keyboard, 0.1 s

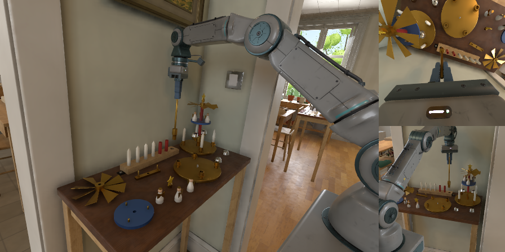R -40 100 801, 0 100 1, -24 1 -97, 7. Base. Camera 369, 3 27 96, 100 -9 0

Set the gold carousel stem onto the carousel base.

> d9 r9 s12 q7 x7
